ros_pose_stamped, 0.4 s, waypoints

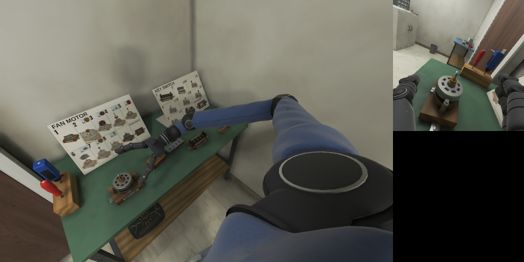R 638 -76 145, -3 97 -23, 93 11 36, 152, tips 0 -91 177, 15 90 178, -15 90 178. Base. Camera 121 -59 758, 57 -45 -69, -62 -79 0
pose: {position: {x: 0.6380, y: -0.0763, z: 0.1450}, orientation: {x: -0.430, y: -0.655, z: -0.509, w: 0.356}}
gripper: {position: 0.1523}
thumb: {thumb_x: 0.0000, thumb_y: -0.0913, thumb_z: 0.1766}
index: {index_x: 0.0152, index_y: 0.0903, index_z: 0.1782}
middle: {middle_x: -0.0152, middle_y: 0.0902, middle_z: 0.1781}
base: {forward: 0.0000, left: 0.0000, turn_left: 0.000}

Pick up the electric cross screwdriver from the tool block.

pose: {position: {x: 0.6564, y: -0.0468, z: 0.1764}, orientation: {x: -0.395, y: -0.707, z: -0.486, w: 0.328}}
gripper: {position: 0.1263}
thumb: {thumb_x: 0.0000, thumb_y: -0.0748, thumb_z: 0.1762}
index: {index_x: 0.0152, index_y: 0.0719, index_z: 0.1777}
middle: {middle_x: -0.0152, middle_y: 0.0718, middle_z: 0.1777}
